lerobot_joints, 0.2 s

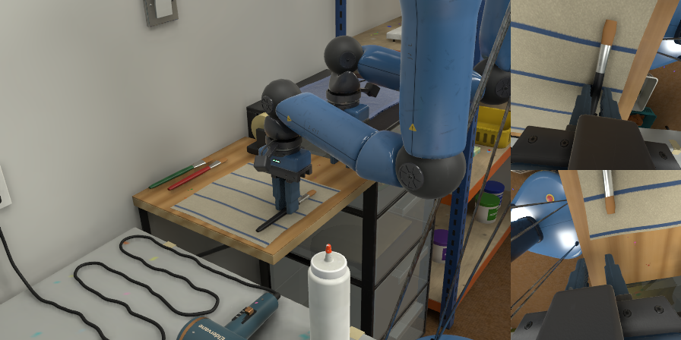R joints -41 -4 115 0 -111 -46, 325 -2 67, 0 1 -100, 100 -5 0, 28. L joints -13 -9 112 0 -102 -80, 369 150 18, 0 0 -100, -100 5 0, 18. Torso joints 711. Base. Camera -195 931 579, 57 -69 -44, -79 -60 -7
{"right_j1.pos": -40.9, "right_j2.pos": -3.5, "right_j3.pos": 114.6, "right_j4.pos": 0.4, "right_j5.pos": -110.9, "right_j6.pos": -45.9, "right_grip.pos": 29, "left_j1.pos": -13.0, "left_j2.pos": -9.4, "left_j3.pos": 111.5, "left_j4.pos": -0.2, "left_j5.pos": -102.1, "left_j6.pos": -80.2, "left_grip.pos": 19, "t1.pos": 710.8, "forward.pos": 0.0, "left.pos": 0.0, "turn_left.pos": 0.0}

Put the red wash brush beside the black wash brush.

{"right_j1.pos": -40.9, "right_j2.pos": -3.5, "right_j3.pos": 114.5, "right_j4.pos": 0.4, "right_j5.pos": -110.9, "right_j6.pos": -46.0, "right_grip.pos": 29, "left_j1.pos": -12.7, "left_j2.pos": -7.1, "left_j3.pos": 112.1, "left_j4.pos": -0.2, "left_j5.pos": -105.0, "left_j6.pos": -80.5, "left_grip.pos": 19, "t1.pos": 710.8, "forward.pos": -0.1, "left.pos": 0.0, "turn_left.pos": 0.0}
